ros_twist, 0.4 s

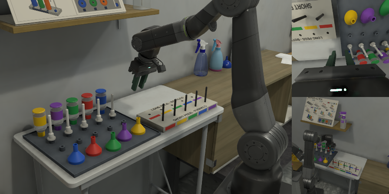R 589 -100 167, 33 -6 -94, 19 98 0, 29. Base. Camera -124 902 641, 51 -76 -39, -82 -57 2

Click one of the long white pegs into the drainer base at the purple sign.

twist: {linear: {x: 0.181, y: 0.080, z: -0.034}, angular: {x: -0.04, y: -0.17, z: -0.01}}
gripper: {position: 0.029}
cmd_vel: {linear: {x: 0.000, y: 0.000}, angular: {z: 0.000}}
